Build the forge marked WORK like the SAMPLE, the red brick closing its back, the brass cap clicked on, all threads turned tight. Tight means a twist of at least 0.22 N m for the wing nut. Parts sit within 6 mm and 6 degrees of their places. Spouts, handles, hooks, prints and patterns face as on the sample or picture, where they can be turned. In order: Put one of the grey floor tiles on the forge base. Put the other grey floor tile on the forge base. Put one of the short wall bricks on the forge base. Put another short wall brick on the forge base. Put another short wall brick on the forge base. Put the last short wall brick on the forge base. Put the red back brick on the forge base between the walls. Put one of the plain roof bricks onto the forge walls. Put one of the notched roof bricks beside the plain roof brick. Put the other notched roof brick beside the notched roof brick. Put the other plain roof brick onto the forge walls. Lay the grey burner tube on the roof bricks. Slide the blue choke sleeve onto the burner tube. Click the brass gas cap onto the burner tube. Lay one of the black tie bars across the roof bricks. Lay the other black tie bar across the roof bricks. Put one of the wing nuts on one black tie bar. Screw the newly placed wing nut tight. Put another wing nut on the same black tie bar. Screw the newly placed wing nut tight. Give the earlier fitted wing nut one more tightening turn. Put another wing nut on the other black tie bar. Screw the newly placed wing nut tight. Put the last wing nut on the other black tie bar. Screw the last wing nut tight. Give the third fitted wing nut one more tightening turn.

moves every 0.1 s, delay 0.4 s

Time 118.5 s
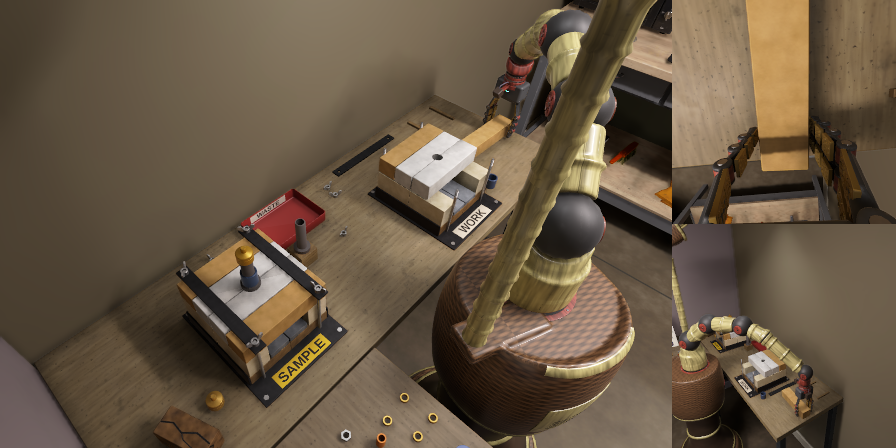C548 R644738582499600500432499574068e627616492

hold
hold
hold
hold
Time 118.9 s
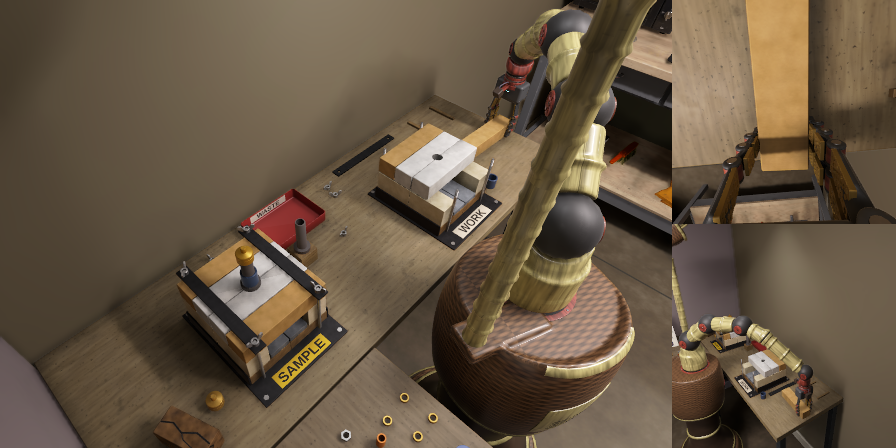C548 R644738582499600500432499574056e627615492

R499485498
R499471497501499500500
R494456492501493500500
R488451481499486501500
R478454467499476501500
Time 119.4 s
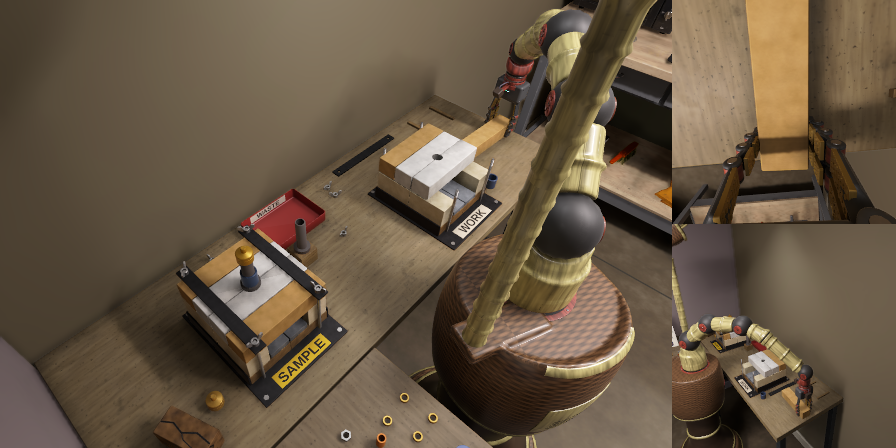C548 R644738582499600500432499574056e627615492

R471460457499468501500
R466467450498463500500
R466470450498462500500
R467473450498462501500
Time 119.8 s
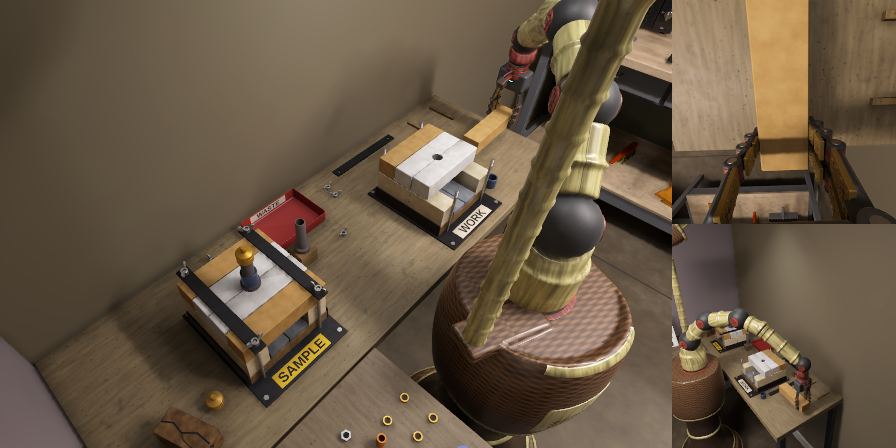C548 R642724579500600502425499566056e625604486

R467474451497462501500
R467475451497462501500
R467476450498462500500
R467476449498462500500
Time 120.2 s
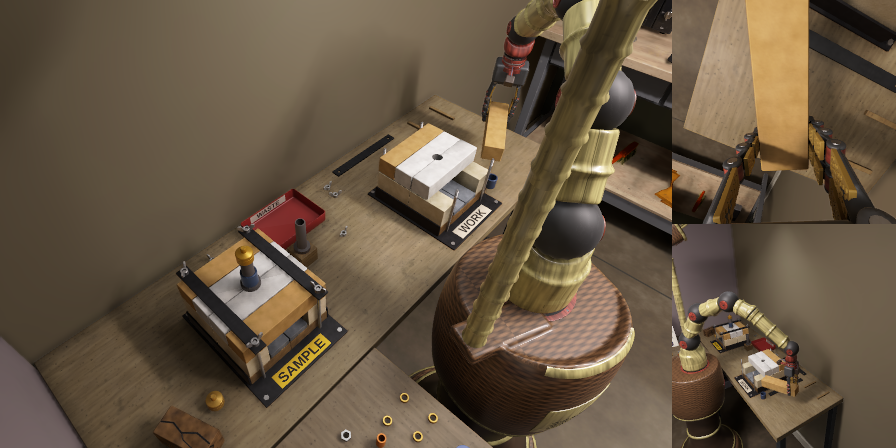C548 R629710561501600503402500522056e618584470

R467476450498461500500
R466476450498461500500
R466478450498462500500
R467478451498462499500
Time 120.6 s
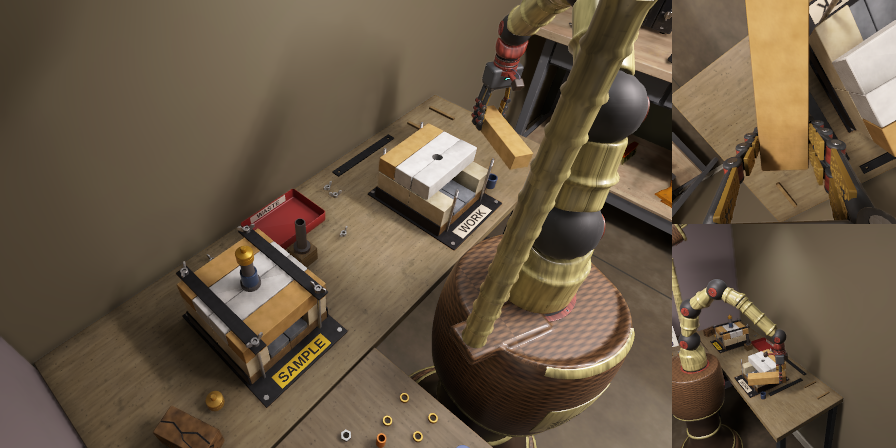C548 R616701541500600503405501468056e611571453

R468478451498461499500
R467479451498461499500
R467481450498462500500
R467483451498462500500
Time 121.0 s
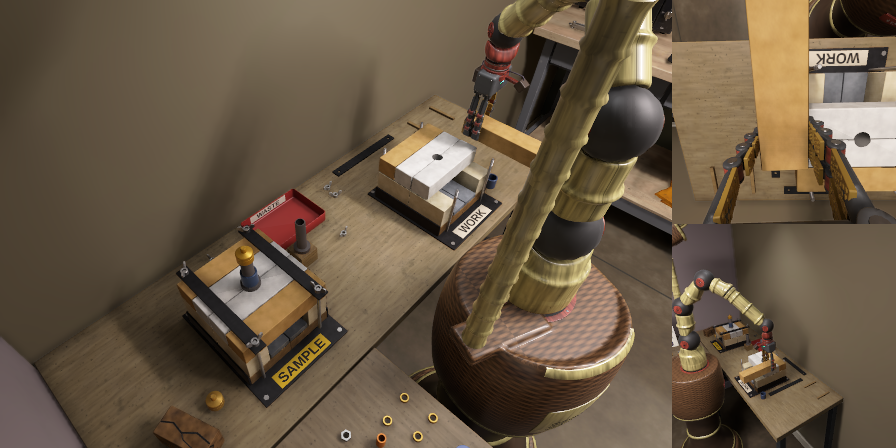C548 R602692520499600503437502422056e607561434

R468486451499462500500
R469490452499462499500
R470495453499463499500
R472501458499466499500
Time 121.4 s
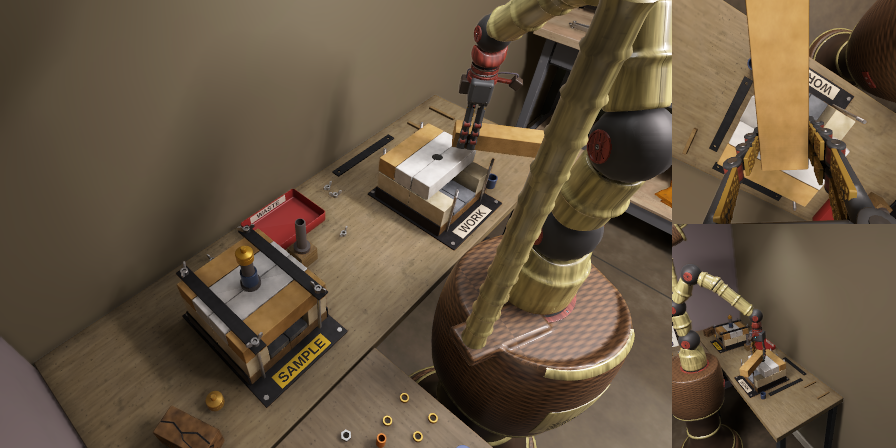C548 R588685500500600502487502401056e605556415

R476508463499470500500
R482517471499477500500
R488524480499484500500
R493524489500492500500
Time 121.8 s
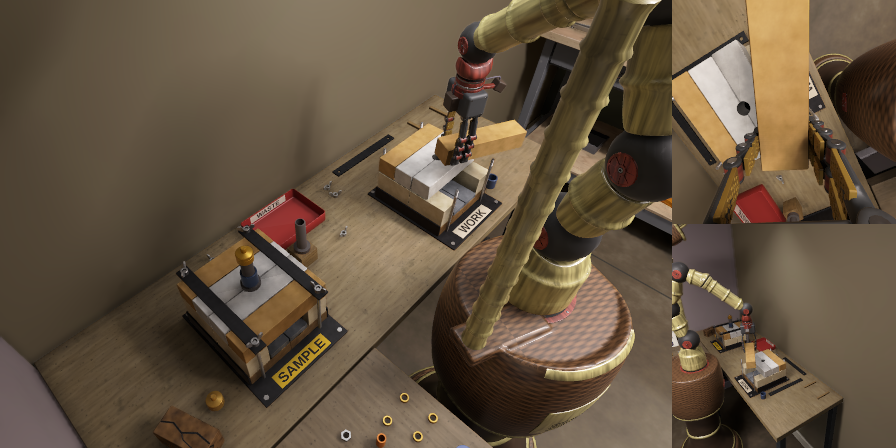C548 R574682481500600502541502409056e607554399

R498520495500497500500
R500511499
hold
hold
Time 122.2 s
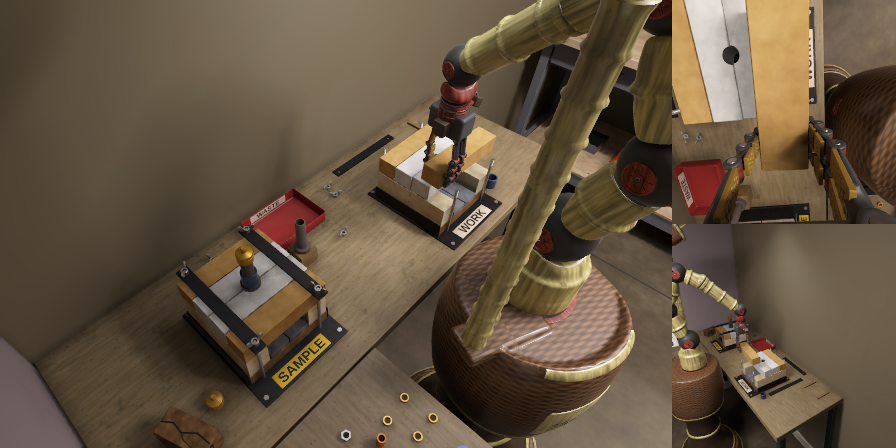C548 R566689468499600501570501428056e607554397

R502496499
hold
R502497500501500499500
R503499499
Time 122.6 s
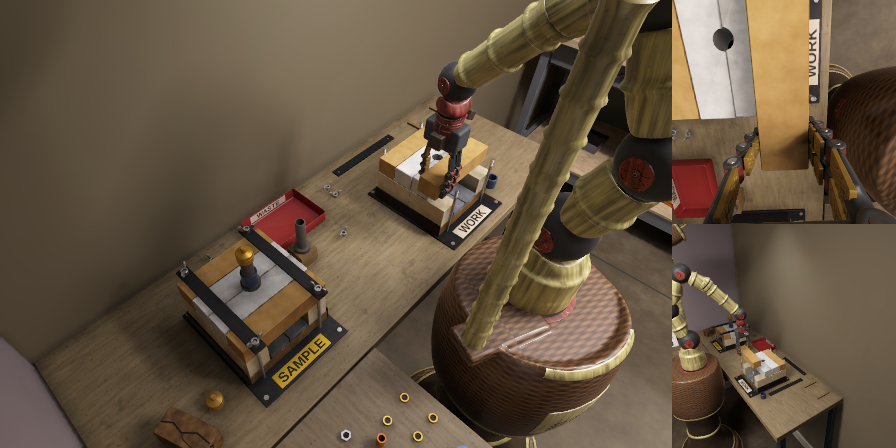C548 R565696467499600500571501430056e605555401

R507502495501499499500
R508504494
R506504496
R502506499
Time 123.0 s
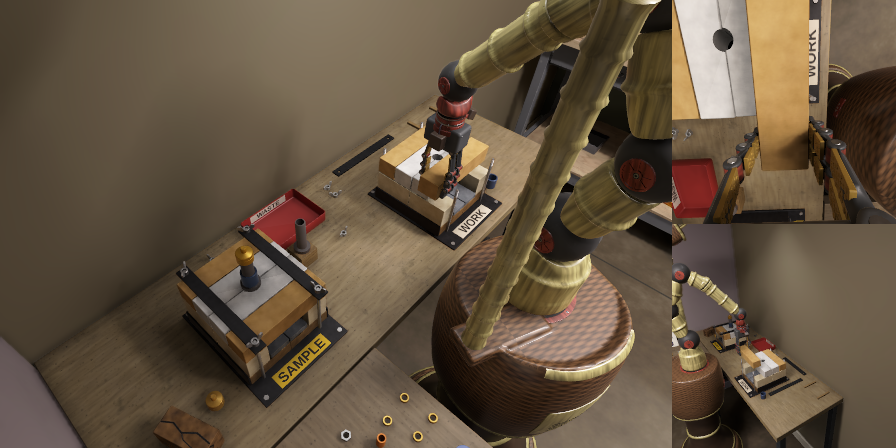C548 R565695467499600500571501430056e605555401

R501510500
R501509499501500499500
R502503499
hold
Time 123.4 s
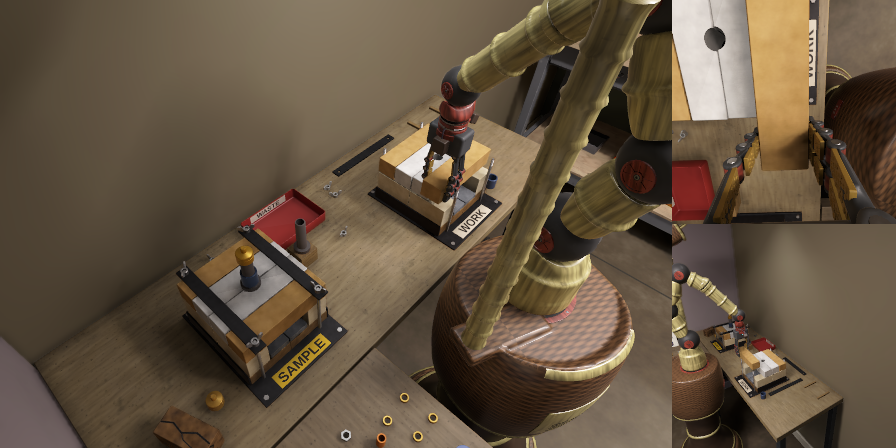C548 R567697465499600500572501431056e605556400

hold
hold
R501497500501500499500
R501499500
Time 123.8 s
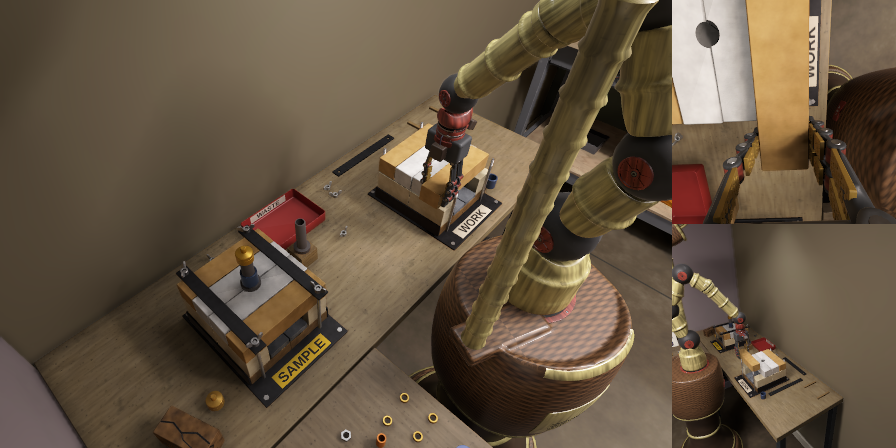C548 R567702466499600500572501431056e603556403

R501508500
R502517499
R502519499
R502516500
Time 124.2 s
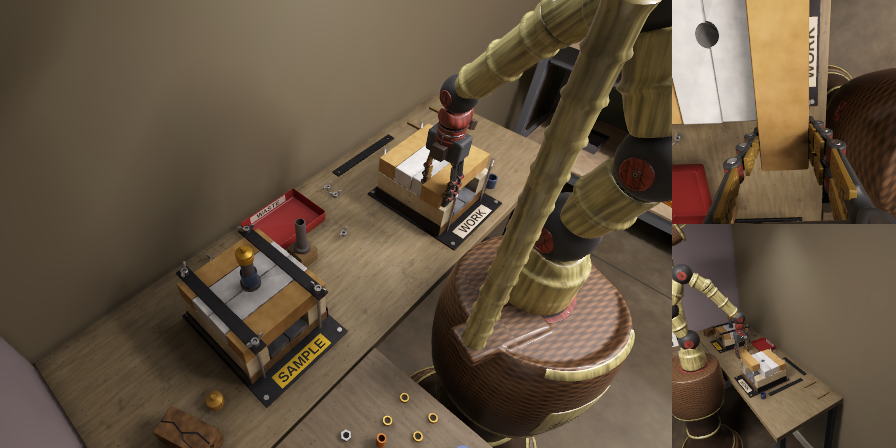C548 R567701465499600500572501431056e604556403

R502511500
R502507499
R501502499
hold
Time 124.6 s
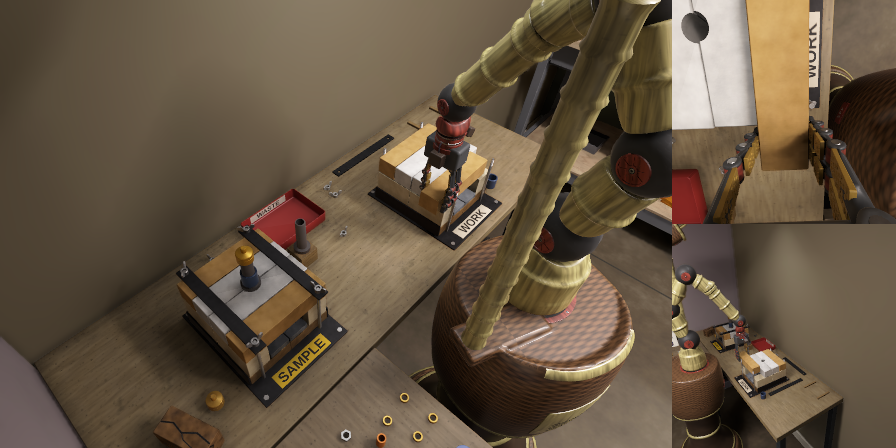C548 R567708465500600500572500431056e601558408

hold
R502497500
hold
hold
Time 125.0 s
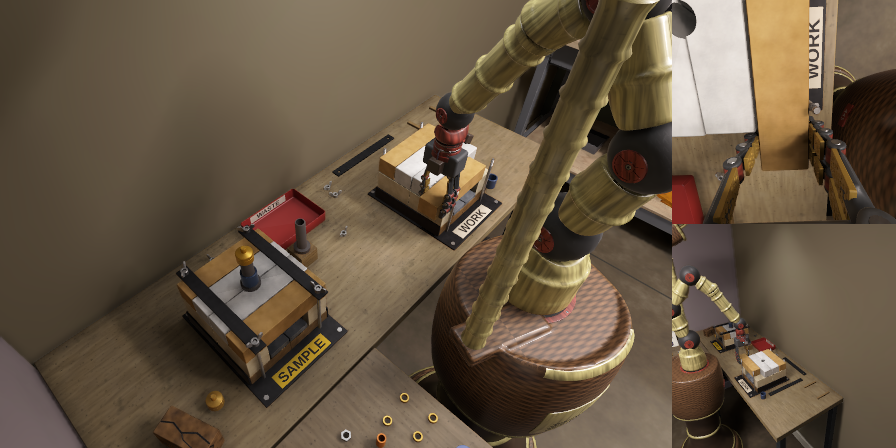C548 R567712466500600501572501431056e599559411

R502498500
R503498500
hold
R503497500
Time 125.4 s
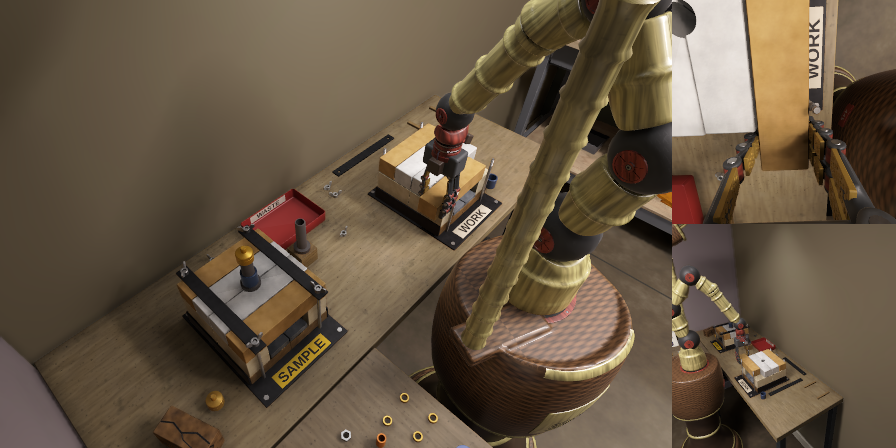C548 R567712466500600501572501431056e599559411

hold
hold
R501499499500500500510
R501499499500500500507
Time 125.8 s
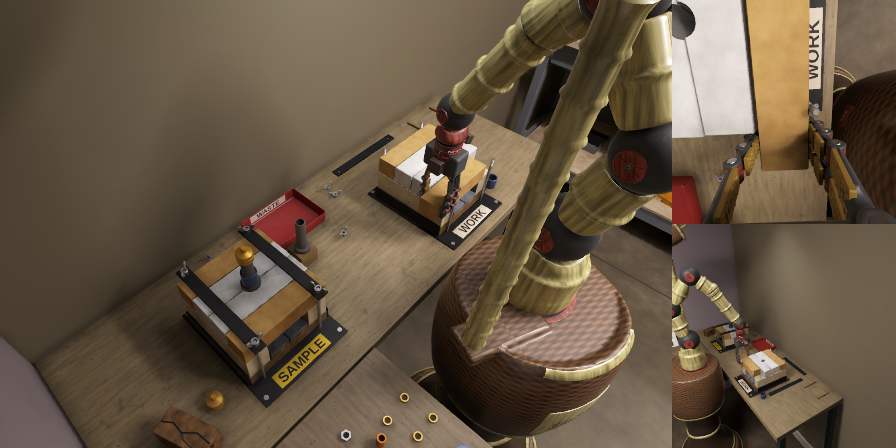C548 R567712466500600501572501431056e599559411

hold
hold
hold
hold
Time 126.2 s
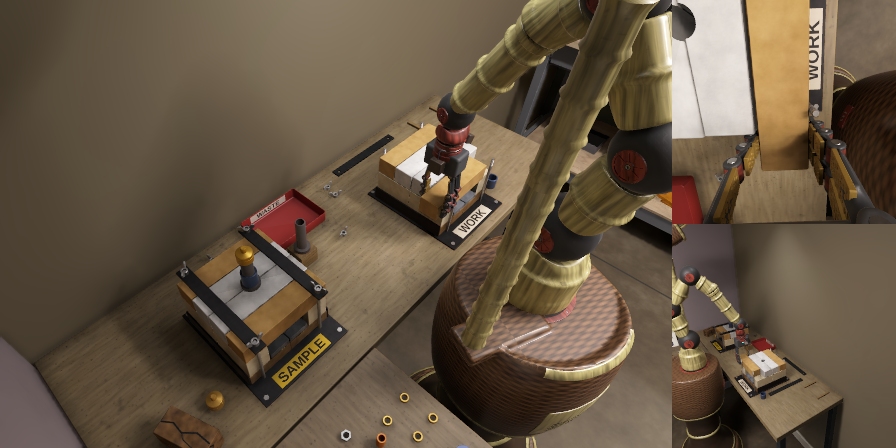C548 R567712466500600501572501431056e599559411

R500498498
R495495492
R489493486
R484491481
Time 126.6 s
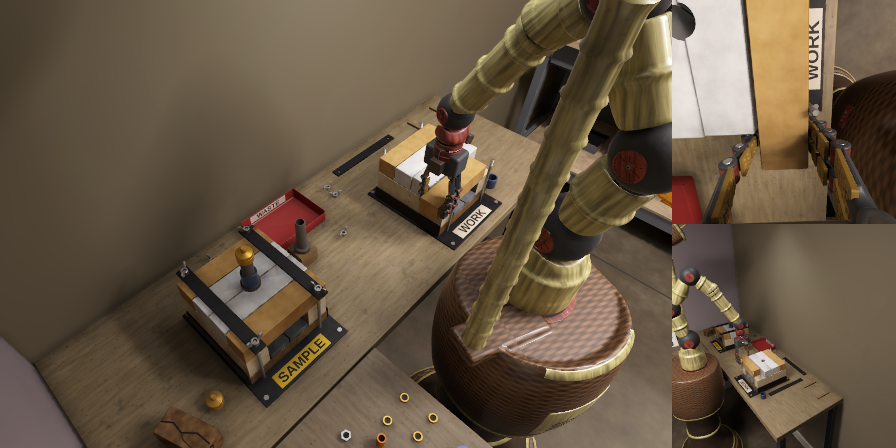C548 R567712466500600501572501431063e599559411

R482490480
R480489481
R480491486
R480494499
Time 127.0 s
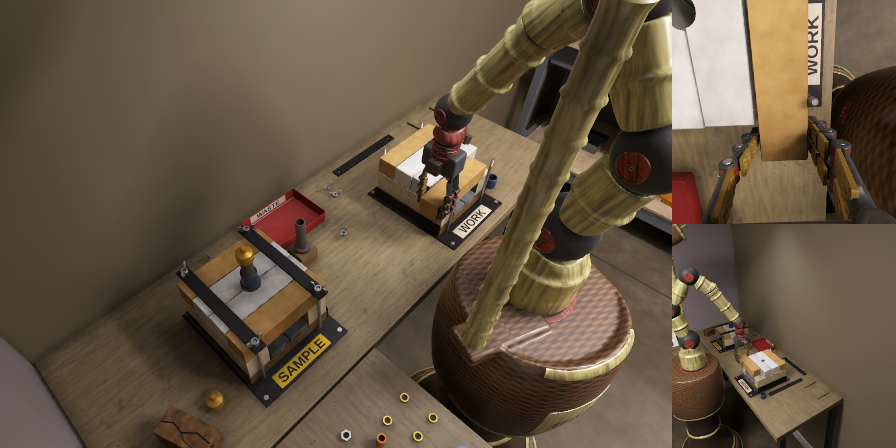C548 R565711463500600501572501431063e599559409

R481497512
R488499518
R497499517
R506498514
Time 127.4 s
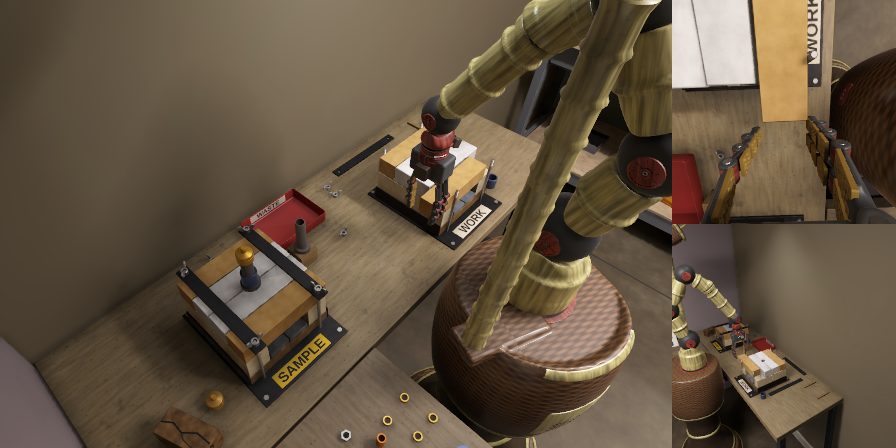C548 R556707456500600501572501431063e600558404

R511497512
R515498513
R515499514
R514499513
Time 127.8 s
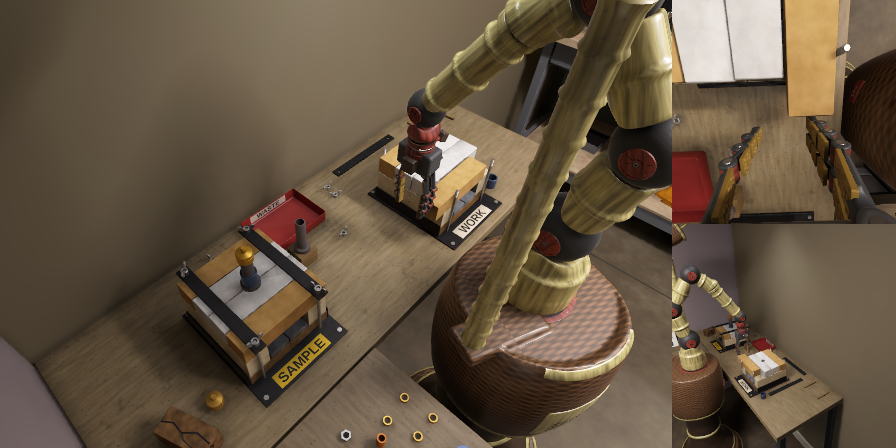C548 R551707462500600500572500431063e595559410

R512499511
R509499508
R506499504
R503499501
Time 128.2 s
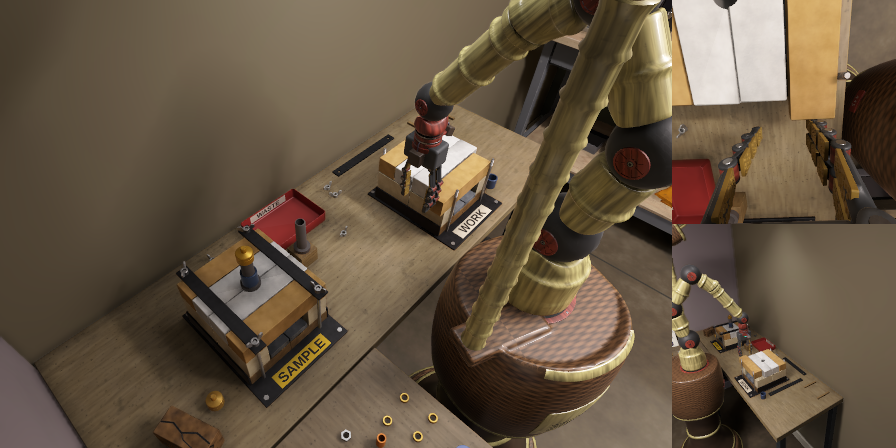C548 R555707467499600500572501430063e596559411

R502498500
hold
hold
R499487497
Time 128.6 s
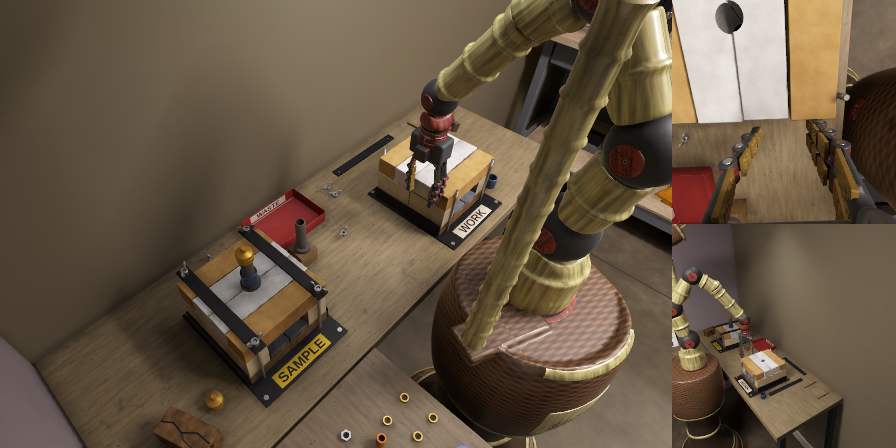C548 R559707471500600500572500430063e597559413

R495476494
R488468491
R480468490500500500479
R467477488
R456488485
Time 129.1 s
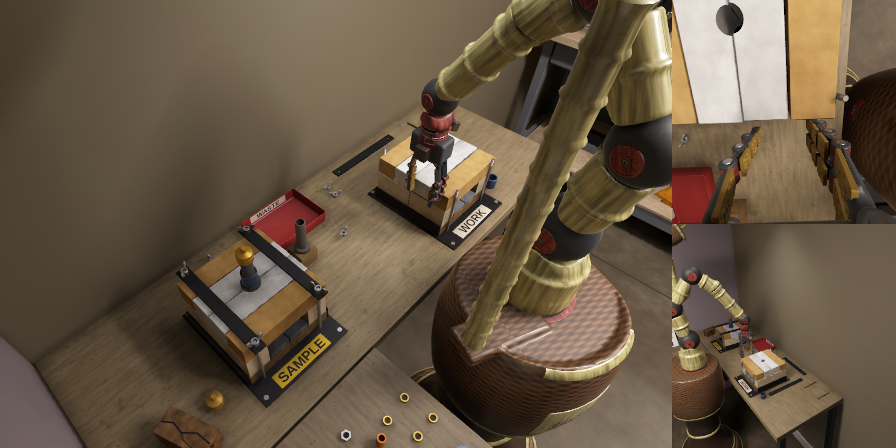C548 R559705471500600500572500430063e597558412

R450497483
R449498482
R450499482
R451499482
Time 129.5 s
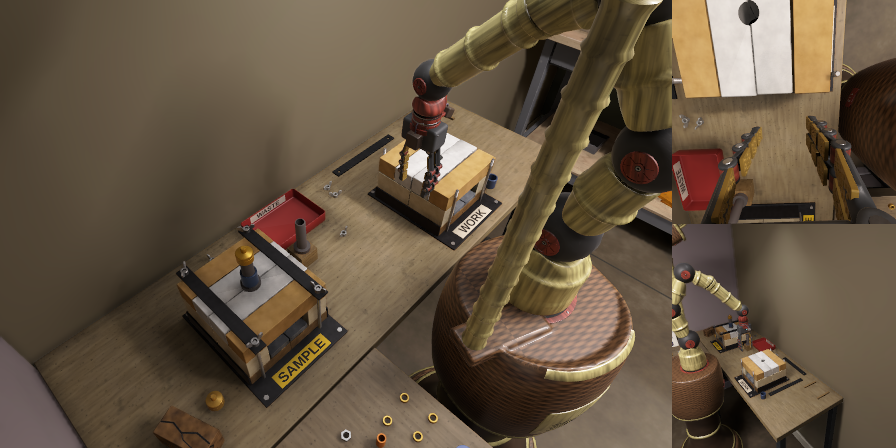C548 R550693467500600501572501430063e600556405

R451500482
R450500482
R450501482
R450502482
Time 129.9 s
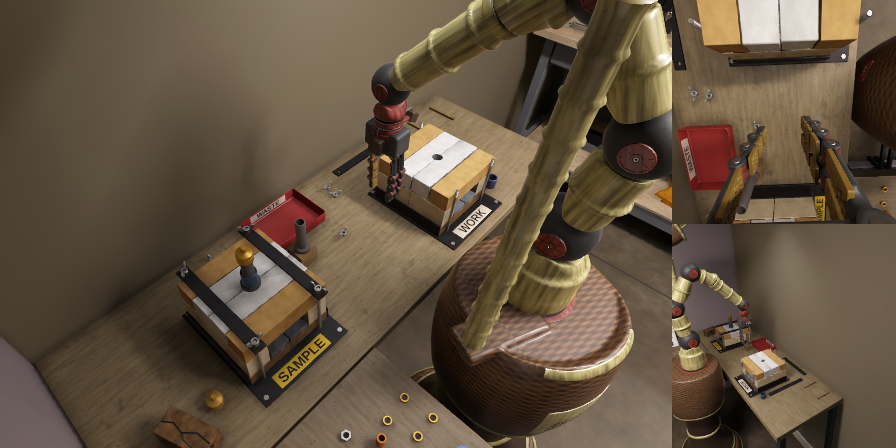C548 R528693460501600501572500430044e591557408

R452503483
R455504484
R461506486
R468508488
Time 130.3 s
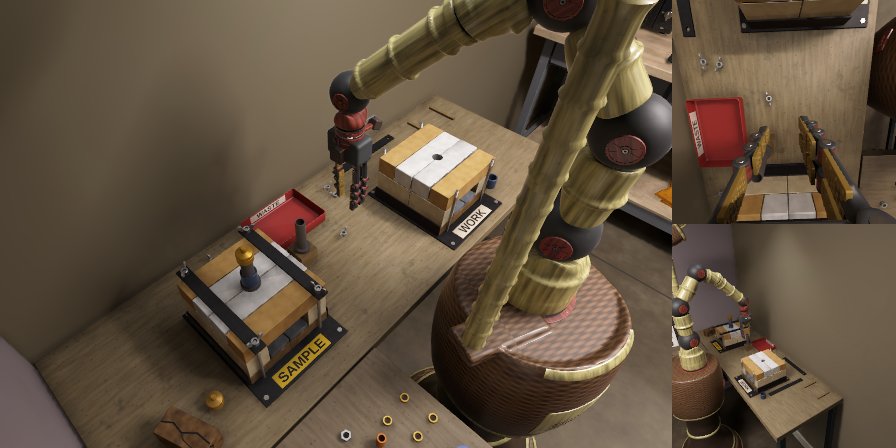C548 R507693453501600501572500430042e579559411

R477510491
R485511494
R494508497
hold
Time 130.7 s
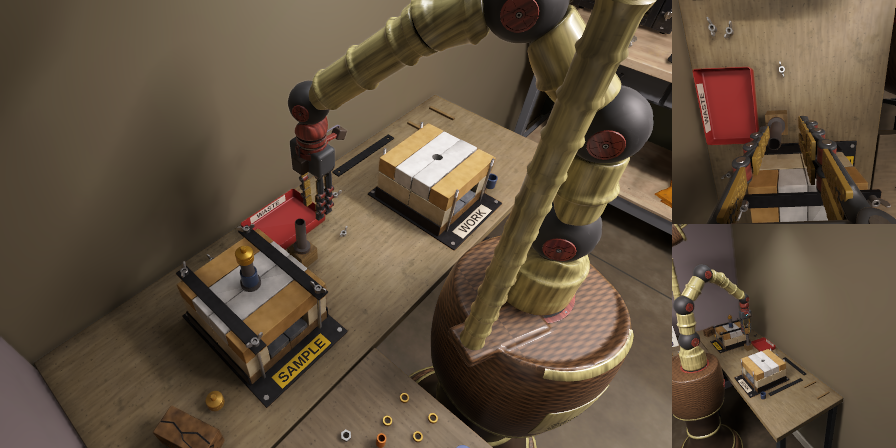C548 R488695446500600501572500430042e566564412

hold
hold
R501507499
R500516499
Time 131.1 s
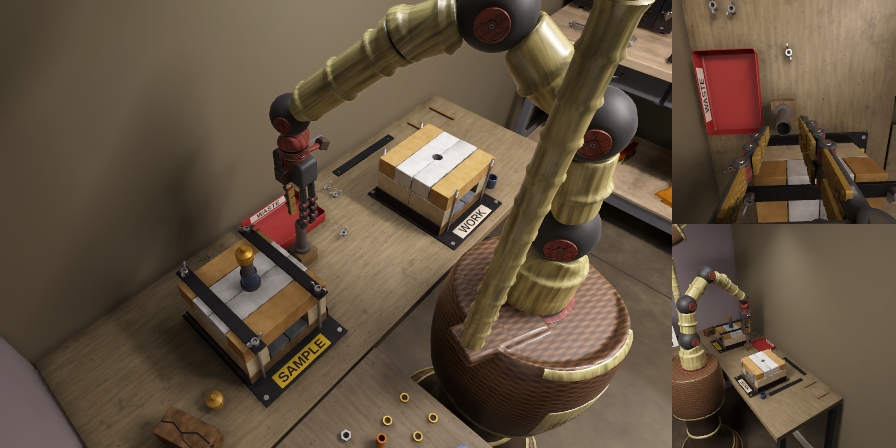C548 R480700444500600500572500430042e560567413

R501521499
R501519500
R502514499
R502510499
